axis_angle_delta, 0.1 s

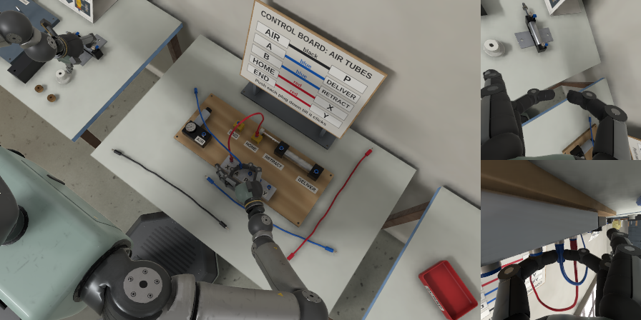R 490 -149 69, 58 76 -29, -79 62 3, 6, tips 0 -13 129, 23 78 145, 0 10 131, -23 77 145. L 476 466 243, 50 28 -82, 83 -44 36, 17, tips 0 18 129, 23 -95 135, 0 -16 131, -23 -95 135. Base. Camera 229 -357 1182, 24 19 -95, 59 -81 -1

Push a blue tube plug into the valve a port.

right position: -0.2 0.0 -0.8; rotation: -0.44 0.90 0.03 0.7; gripper: 0.0; thumb: 0.0 1.4 -0.9; index: 0.0 0.0 0.0; middle: 0.0 -2.3 -1.7; ring: 0.0 0.0 0.0
left position: 0.1 0.0 0.0; rotation: 0.64 0.76 -0.12 0.1; thumb: 0.0 0.0 0.0; index: 0.0 -0.4 -0.4; middle: 0.0 0.0 0.0; ring: 0.0 -0.4 -0.4
base: 0.0 0.0 0.0
